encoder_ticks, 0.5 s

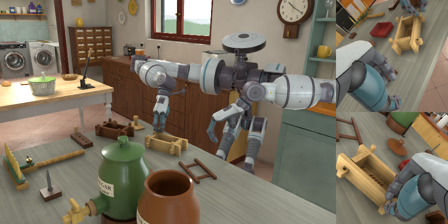R joints -30 108 68 134 62 -62 58, 640 -255 80, 5 -2 -100, 98 20 5, 7, tips 21 42 153, 30 66 154, 5 73 156. L joints 140 53 -98 120 92 -53 10, 663 78 115, 0 1 -100, -53 85 0, 34, tips 21 -31 153, 30 -85 154, 6 -85 154. Torso joints 283. Base. Camera 1753 420 619, -82 -47 -33, -50 87 1
1705,3273,2816,3568,2748,1344,2704,7,21,42,153,30,66,154,5,73,156,3637,2655,938,3409,3100,1450,2162,34,21,-31,153,30,-85,154,6,-85,154,283,0,0,2048

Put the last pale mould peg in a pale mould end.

1747,3250,2819,3514,2826,1350,2606,29,21,33,153,30,82,154,6,83,154,3637,2653,938,3409,3099,1449,2162,34,21,-31,153,30,-85,154,6,-85,154,283,0,0,2048
